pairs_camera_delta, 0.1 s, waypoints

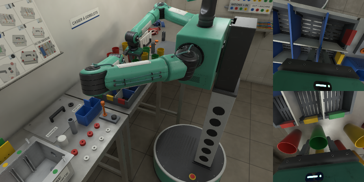R -3 -212 1380, 13 65 74, -90 -24 37, 58. L -107 -7 1180, 4 79 61, -44 56 -70, 22. Base. Camera 1618, -4 -79 -61

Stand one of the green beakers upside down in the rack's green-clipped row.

R: position x=-1 y=-11 z=-9 rotation rx=-0.5 ry=+0.0 rz=+0.0 grip=-8 | L: position x=+0 y=-13 z=-10 rotation rx=+0.0 ry=+0.2 rz=-0.8 | base forward=+0 left=+0 turn_left=+0.0
